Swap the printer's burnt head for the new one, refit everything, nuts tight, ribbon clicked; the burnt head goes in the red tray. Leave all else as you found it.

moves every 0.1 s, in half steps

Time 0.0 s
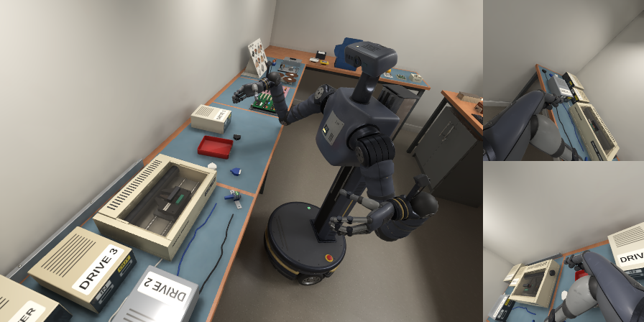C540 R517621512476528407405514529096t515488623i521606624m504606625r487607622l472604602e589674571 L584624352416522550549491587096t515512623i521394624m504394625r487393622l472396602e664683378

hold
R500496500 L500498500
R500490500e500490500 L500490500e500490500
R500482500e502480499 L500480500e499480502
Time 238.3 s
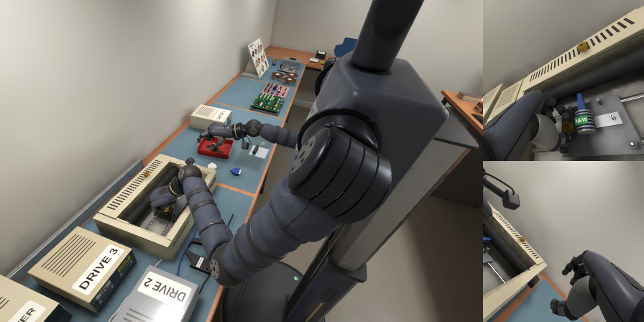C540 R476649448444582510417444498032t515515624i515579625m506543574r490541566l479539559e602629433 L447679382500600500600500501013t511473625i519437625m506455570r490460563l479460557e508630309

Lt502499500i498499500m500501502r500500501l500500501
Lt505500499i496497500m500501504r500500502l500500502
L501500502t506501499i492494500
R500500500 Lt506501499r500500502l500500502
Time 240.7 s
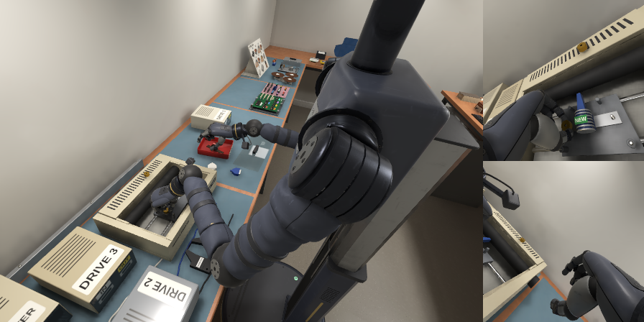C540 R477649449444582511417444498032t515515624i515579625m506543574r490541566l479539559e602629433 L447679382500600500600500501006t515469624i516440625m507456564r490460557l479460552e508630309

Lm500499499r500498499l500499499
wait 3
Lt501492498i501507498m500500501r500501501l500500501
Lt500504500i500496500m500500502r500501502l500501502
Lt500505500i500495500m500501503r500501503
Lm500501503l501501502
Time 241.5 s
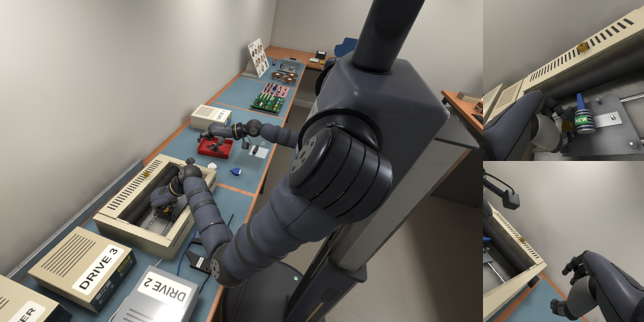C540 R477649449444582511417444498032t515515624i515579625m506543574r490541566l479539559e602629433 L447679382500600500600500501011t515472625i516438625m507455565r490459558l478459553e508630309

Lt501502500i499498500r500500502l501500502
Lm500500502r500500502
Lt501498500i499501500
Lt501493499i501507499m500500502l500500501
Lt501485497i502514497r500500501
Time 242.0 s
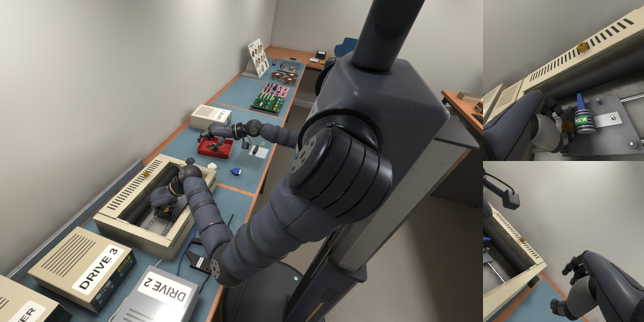C540 R477649449444582511417444498032t515515624i515579625m506543574r490541566l479539559e602629433 L447679382500600500600500501011t516472624i515437625m507456568r490459561l479459555e508630309

Lt501481495i503518495
Lt497483496i502516495r500500501l500500501
hold
Lt497483495i503516494m500500501
Lt498482495i504517494
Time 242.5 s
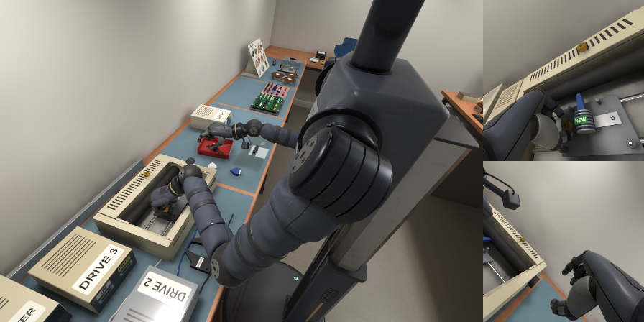C540 R477649449444582511417444498032t515514624i515579625m506543574r490541566l479539559e602629433 L447679382500600500600500500006t515469625i516440625m507456569r490459562l478459556e508630309

Lt498481495i504517494
Lt498480495i503517494r500500501
Li502517494
Lt500479495i500517494
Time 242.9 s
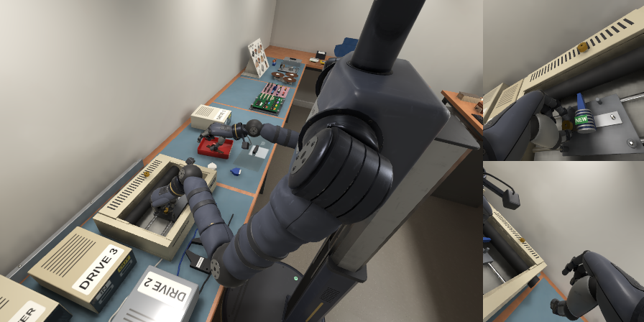C540 R477649449444582511417444498032t515515624i515579625m506543574r490541566l479539559e602629433 L447679382500600500600500501005t512469625i522442625m507456569r490459562l478459556e508630309

Li498517494
Lt493496499i503500500
Lt492499499i506497500
Lt492500499i506496500
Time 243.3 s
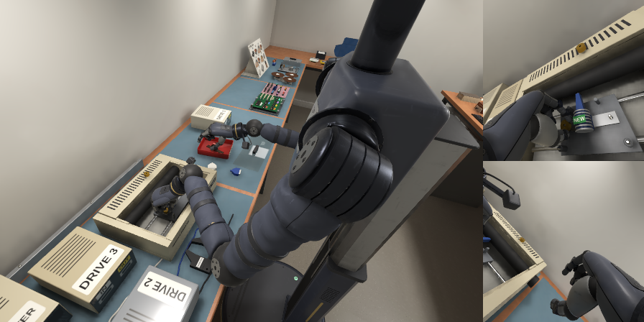C540 R477649449444582510417444498032t515515624i515579625m506543574r490541566l479539559e602629433 L448679383500600500600500500002t505467625i527446625m507456569r490459563l478459556e508630309

Lt498502499i501494500
Lt507505500i494493501
Lt513506500i488493500
Lt514505500i488495500
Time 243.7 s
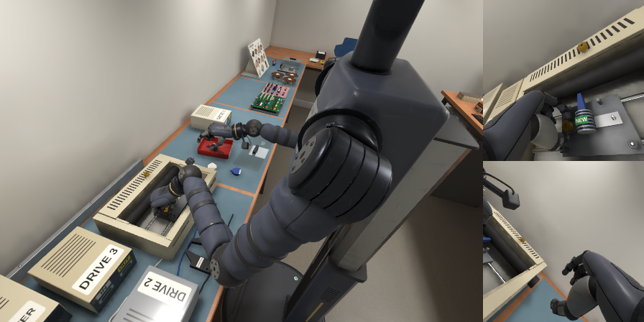C540 R477649449444582511417444498032t515514624i515579625m506543574r490541566l479539559e602629433 L447679382500600500600500501010t508471625i523438625m507456569r490459563l478459556e508630309

Lt509498499i492502499
Lt504489498i498511498
Lt502482496i502517496
Lt498482496i503517495
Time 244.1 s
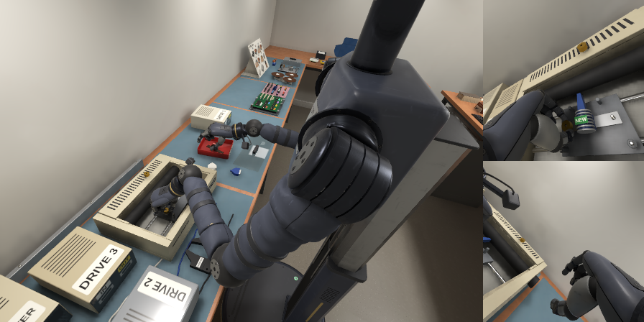C540 R477649449444582511417444498032t515515624i515579625m506543574r490541566l479539559e602629433 L447679382500600500600500500007t516470624i516440625m507456569r490459563l478459556e508630309

hold
Lt497483495i502516494
Lt498482495i503516494
Lt498481495i503517494
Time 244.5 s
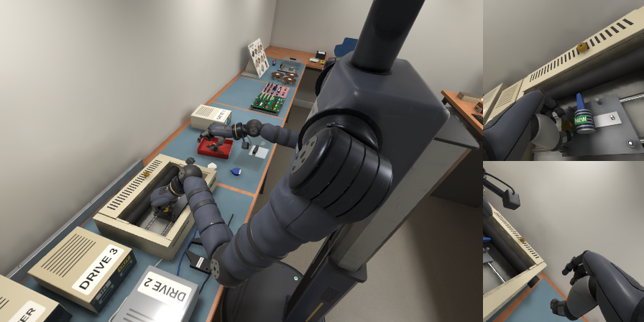C540 R477649449444582511417444498032t515515624i515579625m506543574r490541566l479539559e602629433 L447679382500600500600500501006t515470625i518441625m507456569r490459563l478459556e508630309

Lt498480495i503517494
Lt498479495
Li501517494
Lt499479495i500517494
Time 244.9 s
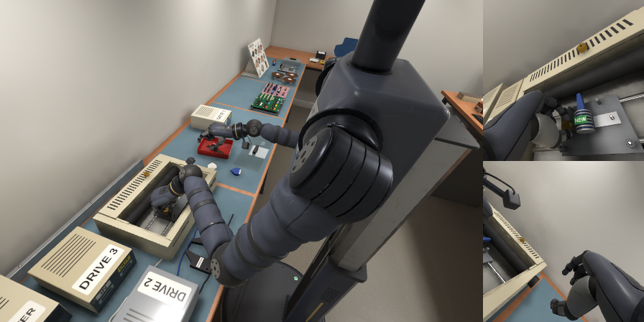C540 R477649449444582511417444498032t515514624i515579625m506543574r490541566l479539559e602629433 L448678383500600501600500501003t513468626i523444625m507456569r490459563l478459556e508630309

Lt491494499i505503500
Lt489498499i505497501
Lt489499499i506494501
Lt496501499i503494500
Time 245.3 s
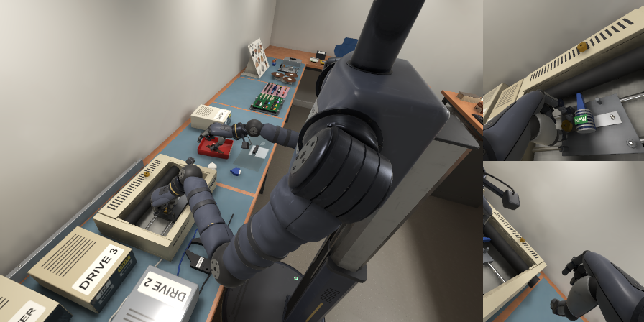C540 R477649449444582511417444498032t515515624i515579625m506543574r490541566l479539559e602629433 L447679382500600500600500501002t501467625i529444625m507456569r490459563l478459556e508630309

Lt504504499i497493500
Lt511507499i490493500
Lt514506500i487495500
Lt511501500i490499500
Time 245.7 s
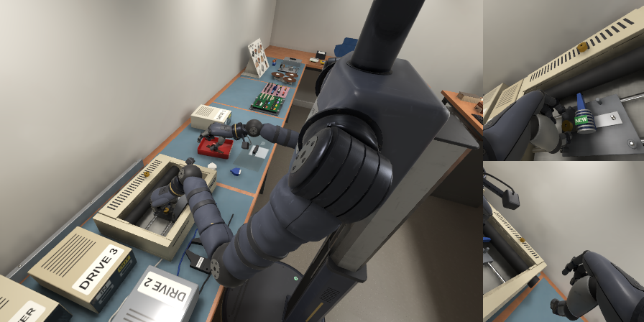C540 R477649449444582510417444498032t515514624i515579625m506543574r490541566l479539559e602629433 L447679382500600500600500501012t513473624i518436625m507456569r490459563l478459556e508630309

L501500502t506493499i496507499
L500500500t502484497i500515497
Lt501481495i502518495
Lt497483496
